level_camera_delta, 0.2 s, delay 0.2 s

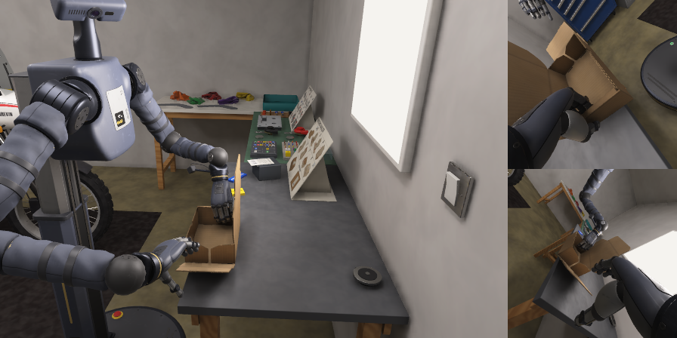R -165 563 731, 42 82 38, 1 -42 91, 93, tips 15 -8 124, 21 98 125, 4 101 125, -13 102 122, -28 101 104. L -106 655 1158, 16 97 16, 1 -17 99, 4, tips 16 -38 123, 21 -57 123, 3 -57 124, -12 -58 120, -27 -61 109. Base. Camera 1487, 1 37 93, 100 -2 0

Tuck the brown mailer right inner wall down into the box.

R514568499504502500478t500511500i500491500m500490500r500488500l500492504 L500504500501500500496t504473487i499510496m501509496r500501500l500500500 B500500500
